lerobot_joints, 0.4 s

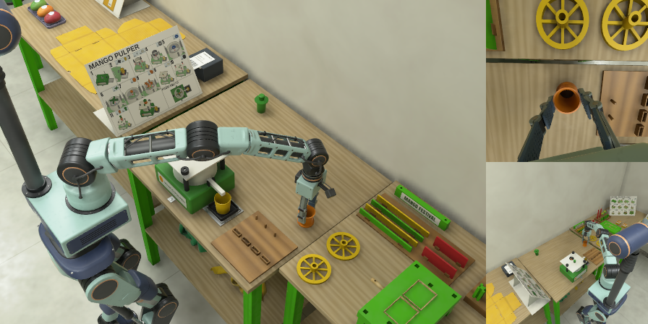R joints 41 72 19 44 -19 66 47, 597 -379 842, 0 0 -100, -96 -28 0, 53. Torso joints 383. Base. Camera -288 -1111 2264, 44 53 -72, 77 -64 0
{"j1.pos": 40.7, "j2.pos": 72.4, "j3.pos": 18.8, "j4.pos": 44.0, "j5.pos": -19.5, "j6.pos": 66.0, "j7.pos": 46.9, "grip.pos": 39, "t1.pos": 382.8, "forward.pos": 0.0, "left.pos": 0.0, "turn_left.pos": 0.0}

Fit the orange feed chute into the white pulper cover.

{"j1.pos": 41.0, "j2.pos": 64.6, "j3.pos": 18.9, "j4.pos": 50.6, "j5.pos": -18.3, "j6.pos": 67.4, "j7.pos": 48.1, "grip.pos": 32, "t1.pos": 382.9, "forward.pos": -0.1, "left.pos": 0.1, "turn_left.pos": 0.0}
